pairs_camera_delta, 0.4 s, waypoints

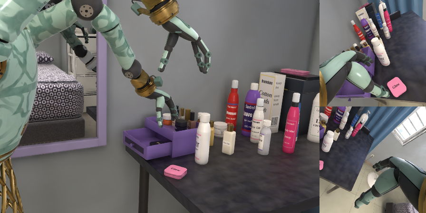R 52 -87 707, -5 97 24, 96 -2 27, 81, tips 13 -10 103, 18 89 104, 3 90 105. L 26 43 964, 24 97 8, -52 20 -83, 76, tips 13 5 104, 18 -84 105, 4 -84 105. Camera 450, 5 -97 -25

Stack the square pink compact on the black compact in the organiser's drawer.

R: position x=-2 y=+52 z=+13 rotation rx=+0.0 ry=+0.0 rz=-0.1 | L: position x=-2 y=+52 z=+13 grip=+1 thumb thumb_x=+0 thumb_y=+0 thumb_z=+0 index index_x=+0 index_y=+0 index_z=+0 middle middle_x=+0 middle_y=+0 middle_z=+0
